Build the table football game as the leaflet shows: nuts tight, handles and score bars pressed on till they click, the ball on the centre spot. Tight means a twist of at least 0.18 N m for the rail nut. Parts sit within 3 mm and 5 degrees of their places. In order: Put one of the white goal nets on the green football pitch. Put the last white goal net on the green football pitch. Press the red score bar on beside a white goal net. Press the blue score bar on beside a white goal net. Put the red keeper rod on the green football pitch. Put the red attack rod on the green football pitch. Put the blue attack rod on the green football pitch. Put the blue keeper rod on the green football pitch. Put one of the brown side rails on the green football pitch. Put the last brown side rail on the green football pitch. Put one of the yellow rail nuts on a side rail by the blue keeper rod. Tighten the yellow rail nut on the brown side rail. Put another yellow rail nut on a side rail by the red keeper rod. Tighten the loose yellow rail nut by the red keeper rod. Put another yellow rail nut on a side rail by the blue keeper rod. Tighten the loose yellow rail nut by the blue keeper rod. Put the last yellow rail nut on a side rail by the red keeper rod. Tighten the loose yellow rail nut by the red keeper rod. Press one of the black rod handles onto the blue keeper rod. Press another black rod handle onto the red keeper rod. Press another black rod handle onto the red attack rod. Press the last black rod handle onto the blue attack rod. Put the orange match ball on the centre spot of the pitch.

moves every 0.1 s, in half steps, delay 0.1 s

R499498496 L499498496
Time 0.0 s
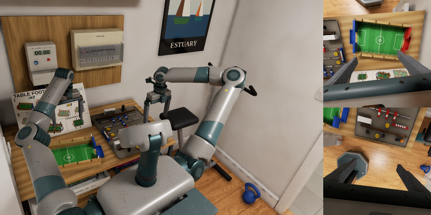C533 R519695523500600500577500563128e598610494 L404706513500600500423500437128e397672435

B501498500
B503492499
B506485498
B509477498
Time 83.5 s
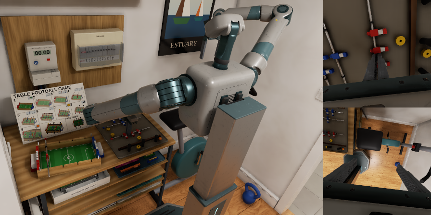C533 R599636632500600500582500557128e675552597 L481766571500600500556500417005e443679497

L500500498
L500498498
L500486498
L500468498
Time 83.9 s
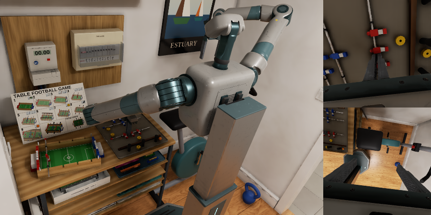C533 R599636632500600500582500557128e675552597 L481766571500600500556500417005e443679497

L493434493500504500500e478466499
L483404484500510500500e465448493
L461388468500526500500e447430472
L435390445500546500500e437420447
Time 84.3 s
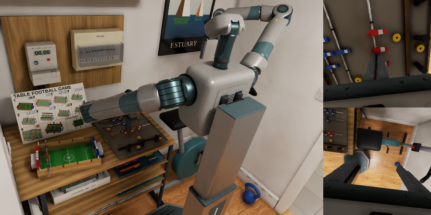C533 R599636632500600500582500557128e675551597 L480755570500600501554501416005e440675496

L407406423500564500500e431414420
L389426408498576500500e434414397
L377450399498584500500e442420384
L370468394498590500500e453424378
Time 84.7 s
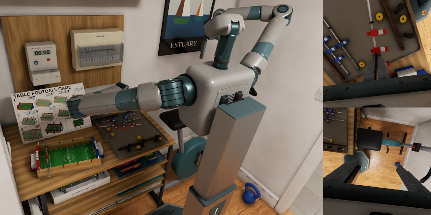C533 R599636632500600500582500557128e675552597 L465741558500600501521501402005e430661484

L368484395500592500500
L366494393500592500500
L368506393500592500500
L368514395498592502500
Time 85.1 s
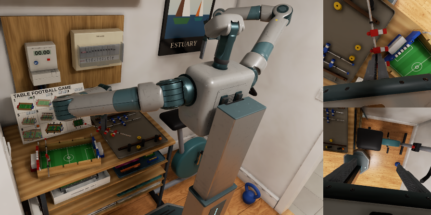C533 R599636632500600500582500557128e675552596 L443738541500600501470501405005e423650463

L368524395498592502500
L371532396498590502500
L382538405500582502500e504476437
L398544417500572502500
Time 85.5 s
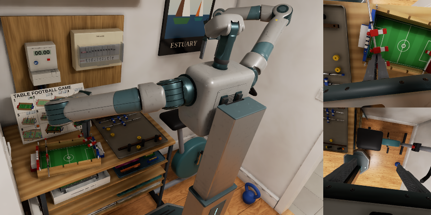C533 R599636632500600500582500557128e675552597 L422743524500600500427500432005e422644447

L426542439500554502500
L451540459500536502500
L475526480500520502500
L490514489
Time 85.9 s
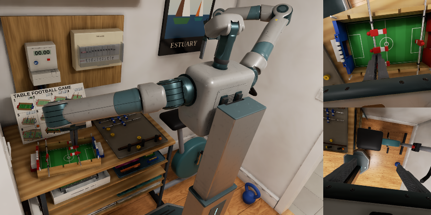C533 R599636632500600500582500557128e675551597 L409750515500600500410500456005e423642440

hold
hold
hold
hold
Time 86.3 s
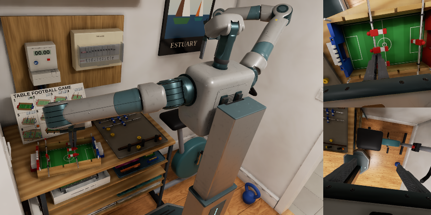C533 R599636632500600500582500557128e675551597 L409751514500600500409500459005e423643440

hold
hold
L504496501
hold
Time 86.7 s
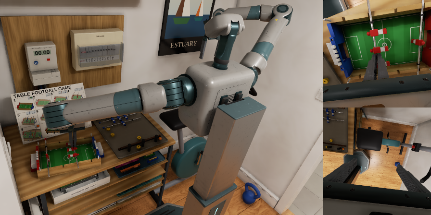C533 R599636632500600500582500557128e675551597 L409751514500600500409500459005e423643440

hold
hold
hold
hold
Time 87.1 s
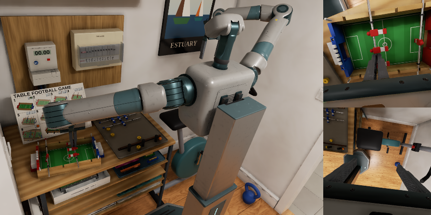C533 R599636632500600500582500557128e675551597 L409751514500600500409500459005e423643440

hold
hold
L504504497500502498500
L506510497
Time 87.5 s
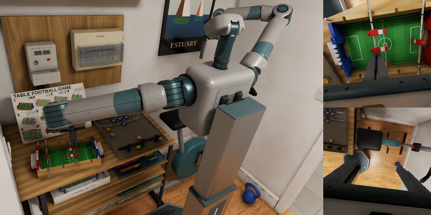C533 R599636632500600500582500557128e675551597 L409751514500600500409500459005e423643440

L506516497
L504518499
L502516500
L502514500500500500514
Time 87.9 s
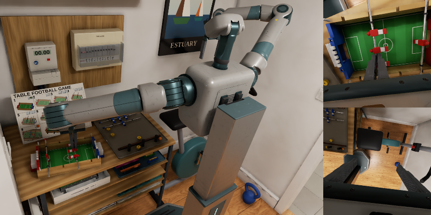C533 R599636632500600500582500557128e675551597 L409754514501600500409501459005e424644441

L502510498500500500512
hold
hold
hold
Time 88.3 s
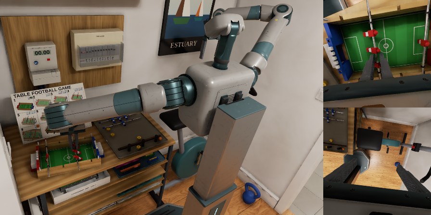C533 R599636632500600500582500557128e675551597 L409756514501600500409501459017e424645442

hold
hold
hold
hold
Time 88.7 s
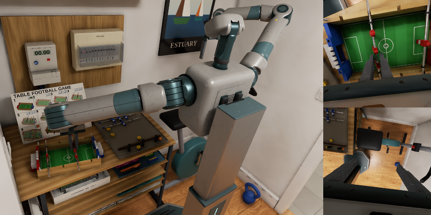C533 R599636632500600500582500557128e675551597 L409756514501600500409501459017e424645442

hold
hold
hold
hold
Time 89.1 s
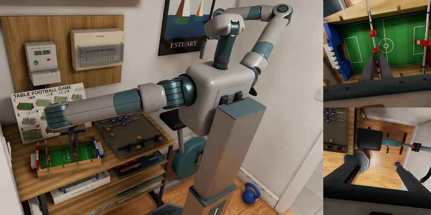C533 R599636632500600500582500557128e675551597 L409756514501600500409501459017e424645442

hold
hold
hold
L502480500
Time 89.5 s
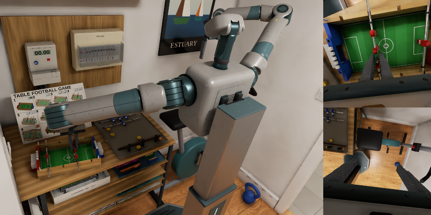C533 R599636632500600500582500557128e675551597 L409756514501600500409501459017e424645442

L502464500
L502442500
L505432505500502500500
L516436528500512500500
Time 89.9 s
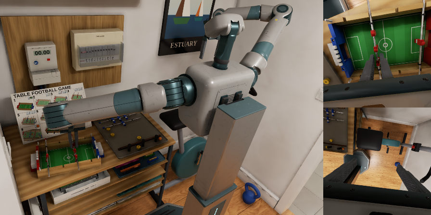C533 R599636632500600500582500557128e675551597 L409750514501600500409501459017e424643440

L533448556500522500500
L552466591500536500500e489508573
L567478619500546500505e489516601
L578490638500552502500e493526627
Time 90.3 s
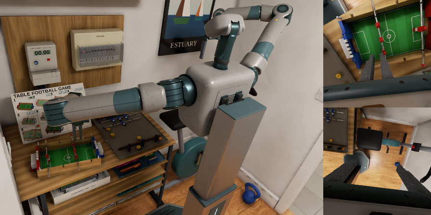C533 R599636632500600500582500557128e675551597 L415742524501600500404501472020e423641444

L581496645500556502500e499528638
L583502647500556502500
L583506647500558500500
L583510647500558500500
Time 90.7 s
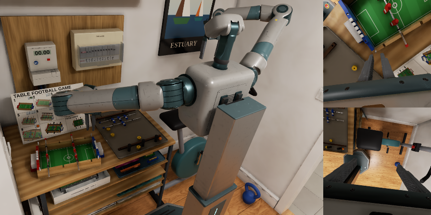C533 R599636632500600500582500557128e675552597 L427742548500600500400500503022e422646464

L585514647502558500500
L585518645502556500500e546526653
L583520647502556502500e556522653
L583522645502556502500e566520654
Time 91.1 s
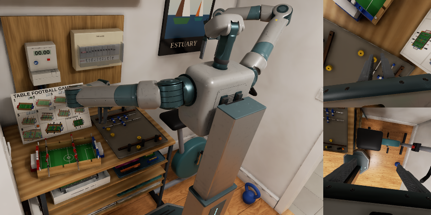C533 R599636632500600500582500557128e675552596 L441745572501600500406501535022e427651489

L583526645502556502500
L581528643502556502500
L578532642502556502500
L575538630502552502500
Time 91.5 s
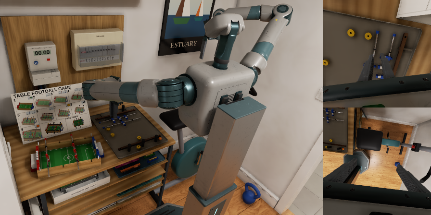C533 R599636632500600500582500557128e675551596 L454749597501600500422501563022e438654514

L566544615502546500500
L550542585502534500500
L533538554502522502500
L514524526
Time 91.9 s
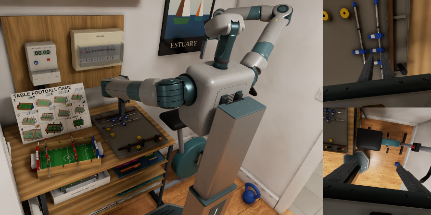C533 R599636632500600500582500557128e675551596 L465756615501600499440502580022e456659534

hold
hold
L499500496502500500500
hold
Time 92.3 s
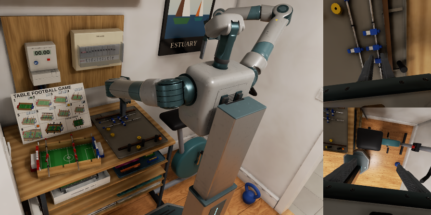C533 R599636632500600500582500557128e675551596 L466759617500600500443500582022e461661537

hold
hold
hold
hold
